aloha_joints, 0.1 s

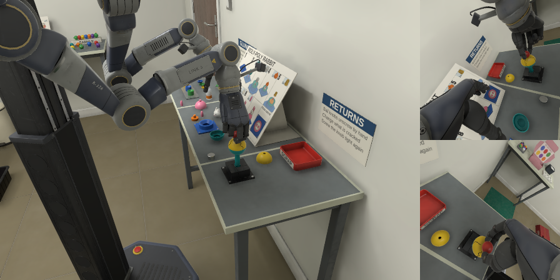R joints -61 45 19 56 -32 -104 103, 418 137 154, -15 27 -95, 44 -84 -31, 20, tips 16 29 124, 23 64 125, 6 63 125, -10 40 64, -21 39 58. L joints -46 -29 79 121 49 -80 -29, 334 343 207, 0 0 -100, -98 21 0, 96, tips 15 12 123, 21 -106 124, 4 -106 125, -13 -107 122, -28 -104 102. Torso joints 725. Base. Camera 525 -624 613, -21 82 -53, 98 20 -7
[-0.811, -0.502, 1.383, 2.120, 0.854, -1.391, -0.499, 1.00, 0.015, 0.012, 0.123, 0.021, -0.106, 0.124, 0.004, -0.106, 0.125, -0.013, -0.107, 0.122, -0.028, -0.104, 0.102, -1.057, 0.782, 0.332, 0.985, -0.561, -1.823, 1.793, 0.21, 0.016, 0.029, 0.124, 0.023, 0.064, 0.125, 0.006, 0.063, 0.125, -0.010, 0.040, 0.064, -0.021, 0.039, 0.058, 0.725, 0.000, 0.000, 0.000]

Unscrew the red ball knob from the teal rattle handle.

[-0.806, -0.501, 1.377, 2.118, 0.853, -1.387, -0.502, 1.00, 0.015, 0.012, 0.123, 0.021, -0.106, 0.124, 0.004, -0.106, 0.125, -0.013, -0.107, 0.122, -0.028, -0.104, 0.102, -1.038, 0.695, 0.275, 1.115, -0.504, -1.710, 1.315, 0.05, 0.017, 0.044, 0.119, 0.022, 0.057, 0.123, 0.006, 0.055, 0.122, -0.010, 0.040, 0.061, -0.020, 0.040, 0.055, 0.726, 0.000, 0.000, 0.000]
